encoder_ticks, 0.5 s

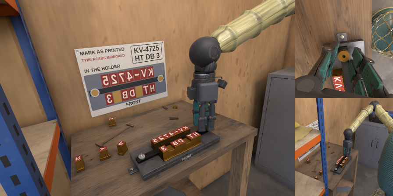R joints 118 40 60 130 -80 -68 -166, 544 -89 58, 0 1 -100, -93 38 0, 31. Torso joints 597. Base. Camera 210 240 316, 88 -36 -32, -41 -91 -11
3385,2501,2731,3523,1135,1276,165,31,597,0,0,2048

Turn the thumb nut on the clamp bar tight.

3386,2500,2729,3524,1134,1278,175,0,597,0,0,2048
